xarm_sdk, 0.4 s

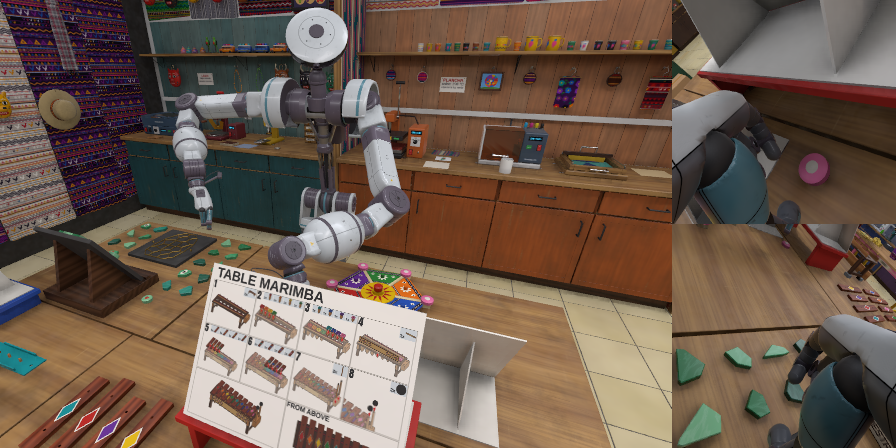R 422 -350 915, 1 -1 -100, 74 67 0, 31, tips 24 22 136, 24 94 137, 9 54 93. L 839 292 859, -1 -1 -100, -58 -81 2, 32, tips 24 -22 136, 24 -94 138, 8 -54 92. Base. Camera 1439 609 1536, -85 -32 -43, -35 94 1
right.set_servo_cartesian([421.7, -349.5, 915.2, 180.0, 0.5, 132.3])
right.set_gripper_position(225)
right.move_thumb(23.8, 22.4, 135.7)
right.move_index(23.9, 94.0, 137.0)
right.move_middle(8.6, 54.5, 92.6)
left.set_servo_cartesian([838.6, 291.9, 858.8, 179.1, 0.0, -35.8])
left.set_gripper_position(228)
left.move_thumb(23.6, -21.9, 136.3)
left.move_index(24.2, -94.4, 138.4)
left.move_middle(8.5, -54.2, 92.4)
base.move(0.0, 0.0, 0.0)

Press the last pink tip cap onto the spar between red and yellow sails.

right.set_servo_cartesian([421.8, -349.6, 915.4, 179.8, 0.4, 132.3])
right.set_gripper_position(223)
right.move_thumb(24.3, 22.4, 135.8)
right.move_index(24.0, 93.4, 136.5)
right.move_middle(8.6, 54.6, 92.6)
left.set_servo_cartesian([866.6, 295.3, 843.0, 180.2, 0.4, -19.1])
left.set_gripper_position(227)
left.move_thumb(23.7, -21.4, 136.2)
left.move_middle(8.5, -54.2, 92.5)
base.move(0.1, -0.1, 0.0)
